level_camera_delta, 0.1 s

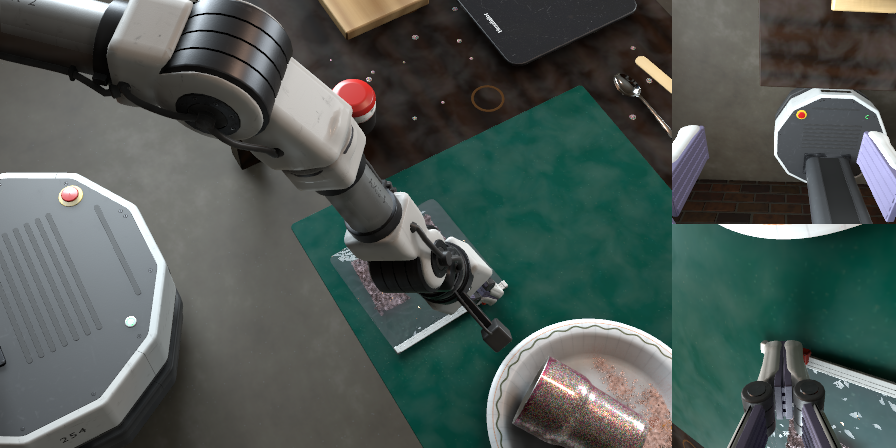R 133 1113 551, 47 85 24, -69 52 -51, 0. L -290 886 1300, 0 100 0, 47 0 -88, 96. Camera 1138, -4 86 50, 100 5 0

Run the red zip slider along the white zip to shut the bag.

R512504508500500500501 L501500500
